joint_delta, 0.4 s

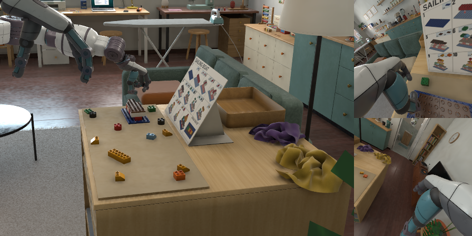R joints 107 66 -47 113 -102 101 -141, 632 -366 486, -1 -1 -100, 100 0 -1, 119, tips 21 -14 152, 30 130 154, 6 130 155. L joints 88 79 -75 84 54 -61 72, 708 742 98, 7 -7 -100, -58 -82 2, 23, tips 24 -28 133, 25 -88 135, 9 -54 92. Torso joints 492. Base. Camera 909 -1314 736, -1 94 -35, 100 2 2

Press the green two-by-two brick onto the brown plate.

R500500500499500500500500t500500500 L543380491394423266738501t500501500i500500500m500500500 B500500500
